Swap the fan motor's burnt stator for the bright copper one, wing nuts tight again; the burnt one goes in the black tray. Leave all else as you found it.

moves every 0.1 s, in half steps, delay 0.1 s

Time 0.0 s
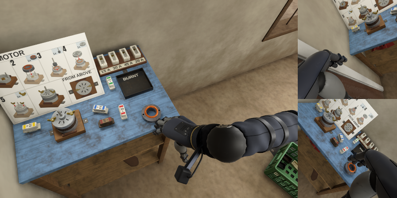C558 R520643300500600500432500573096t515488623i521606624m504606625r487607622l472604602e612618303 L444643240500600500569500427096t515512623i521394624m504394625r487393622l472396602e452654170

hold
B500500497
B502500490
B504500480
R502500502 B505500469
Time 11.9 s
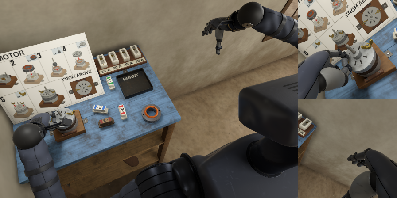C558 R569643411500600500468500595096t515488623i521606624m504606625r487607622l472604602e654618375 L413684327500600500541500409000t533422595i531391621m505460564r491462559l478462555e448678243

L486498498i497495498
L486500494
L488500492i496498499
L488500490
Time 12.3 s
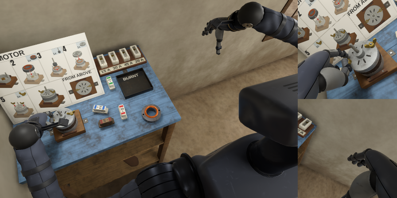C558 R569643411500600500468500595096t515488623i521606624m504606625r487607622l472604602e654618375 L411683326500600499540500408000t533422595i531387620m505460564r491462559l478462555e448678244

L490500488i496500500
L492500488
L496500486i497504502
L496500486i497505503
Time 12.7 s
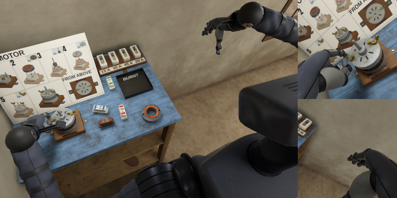C558 R569643411500600500468500595096t515488623i521606624m504606625r487607622l472604602e654618375 L409683324499600500540500409000t533422595i529384618m505460564r491462559l478462555e448678243

L498500486i497506503
L500502486i498505502
L504502486i499506502
L506500486i499507503
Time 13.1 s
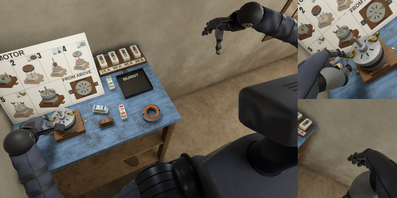C558 R569643411500600500468500595096t515488623i521606624m504606625r487607622l472604602e654618375 L409683322499600500541500409000t533422595i527385619m505460564r491462559l478462555e449679242

L506500488i500507503
L510500490i501508503
L512500494
L514500498
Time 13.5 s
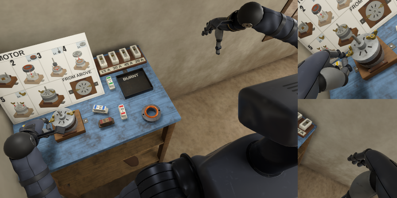C558 R569643411500600500468500595096t515488623i521606624m504606625r487607622l472604602e654618375 L410683320499600500541500409000t533422595i526390621m505460564r491462559l478462555e451680240

L514500498i502503501
L512500502i503501500
L510500506
L512500508i503499499
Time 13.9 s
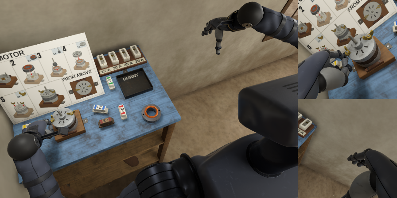C558 R569643411500600500468500595096t515488623i521606624m504606625r487607622l472604602e654618375 L412683319499600500542500409000t533422595i527395623m505460564r491462559l478462555e452680240

L512500508i503498499
L510500510i503497499
L508500512i503497499
L506500512i503496499
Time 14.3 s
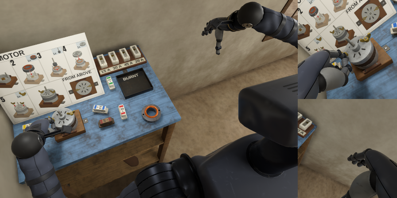C558 R569643411500600500468500595096t515488623i521606624m504606625r487607622l472604602e654618375 L414683321500600500542500409000t533422595i528395623m505460564r491462559l478462555e452681240

L504498512i503495499
L502498512i503495498
L500498512i502494498
L498500512i501493497
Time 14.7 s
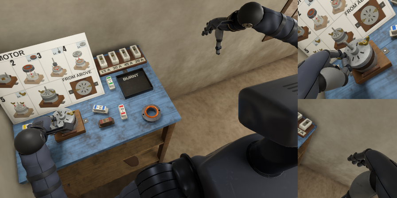C558 R569643411500600500468500595096t515488623i521606624m504606625r487607622l472604602e654618375 L415683323500600499541500409000t533422595i530393623m505460564r491462559l478462555e451680241

L496500514
L494500512i501492497
L490500510
L488498508i500494498
